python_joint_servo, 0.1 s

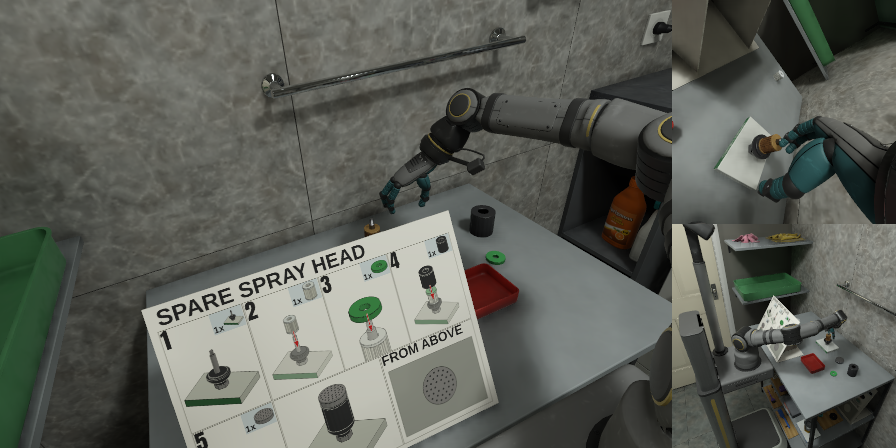R joints 52 70 77 70 -36 60 -74, 598 -26 153, 20 -5 -98, 25 97 0, 50, tips 12 8 105, 17 70 106, 3 71 105. Torso joints 588. Base. Camera 9 337 575, 79 -28 -55, -39 -91 -10
arm.servo_j([0.906, 1.226, 1.350, 1.227, -0.631, 1.049, -1.292])
arm.gripper.move(0.050)
arm.move_thumb(0.012, 0.008, 0.105)
arm.move_index(0.017, 0.070, 0.106)
arm.move_middle(0.003, 0.071, 0.105)
torso.move(0.588)
base.move(0.000, 0.000, 0.000)

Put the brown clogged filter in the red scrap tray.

arm.servo_j([0.746, 1.249, 1.339, 1.128, -0.654, 1.032, -1.319])
arm.gripper.move(0.051)
arm.move_thumb(0.013, 0.008, 0.105)
